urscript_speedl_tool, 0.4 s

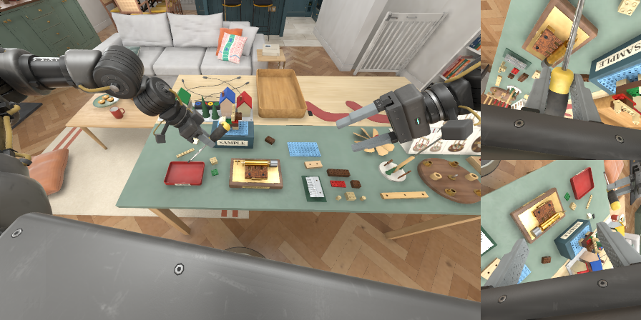R 264 279 271, -69 72 12, -71 -70 13, 87. L -106 412 377, 52 85 7, -37 15 92, 26. Base. Head 10 54. Camera 671, 0 81 58, 100 0 0

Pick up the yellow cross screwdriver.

speedl(in_tool([-0.027, 0.199, 0.148, 0.07, 0.00, -0.01]), a=5) # right
rq_move(131) # right
speedl(in_tool([-0.220, -0.168, 0.036, 0.36, -0.31, 0.86]), a=5) # left
rq_move(255) # left
set_base([0.000, 0.000, 0.000])
set_head([0.00, 0.00])
